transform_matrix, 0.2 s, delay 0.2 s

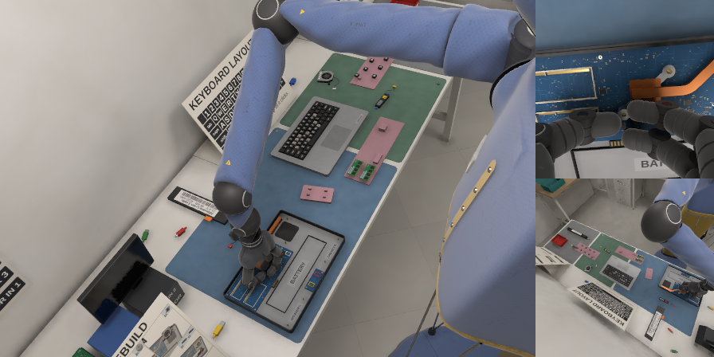R 614 32 24, -5 1 -100, -33 -94 1, 2, tips 0 -15 159, 15 11 161, -15 8 159. Base. Camera 207 581 1239, 33 -55 -77, -92 -35 -14
matrix: 0.944 -0.328 -0.047 0.614 -0.328 -0.945 0.006 0.032 -0.046 0.010 -0.999 0.024; gripper: 0.002; thumb: 0.000 -0.015 0.159; index: 0.015 0.011 0.161; middle: -0.015 0.008 0.159
base: 0.000 0.000 0.000

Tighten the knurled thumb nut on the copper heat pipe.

matrix: 0.404 -0.914 -0.029 0.618 -0.913 -0.405 0.047 0.036 -0.055 0.008 -0.998 0.024; gripper: 0.000; thumb: 0.000 -0.012 0.157; index: 0.015 0.008 0.159
